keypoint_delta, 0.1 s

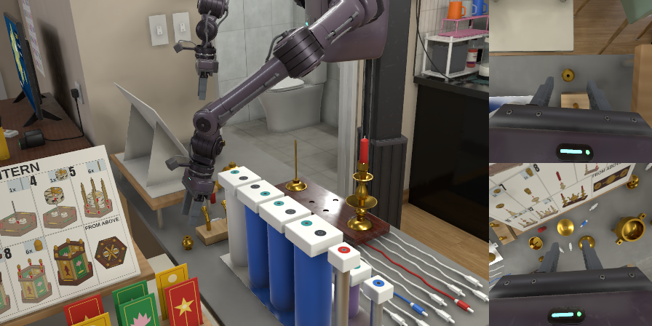R -163 400 1526, -17 99 -3, -17 0 99, 38. L -186 634 1134, -31 94 -14, -40 0 92, 56. Base. Camera 733, -2 39 92, 100 5 0

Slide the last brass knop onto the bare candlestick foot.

R500500501500500499500500499 L489524496497501489511501496 B500500500
